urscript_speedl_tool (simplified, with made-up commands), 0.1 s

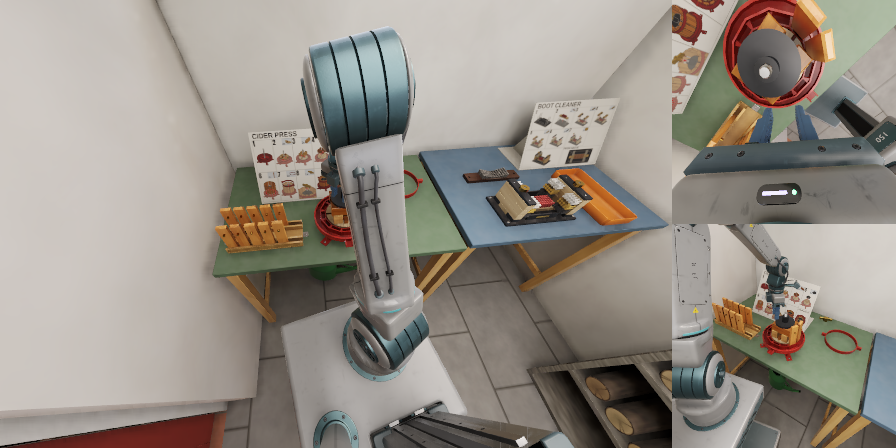R 12 536 523, 0 100 1, 79 0 -61, 32. Base. Camera 763, 0 80 60, 100 0 0

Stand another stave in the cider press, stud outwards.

speedl(in_tool([-0.219, -0.133, 0.051, 0.09, -0.02, 1.19]), a=5)
rq_move(181)
set_base([0.000, 0.000, 0.00])
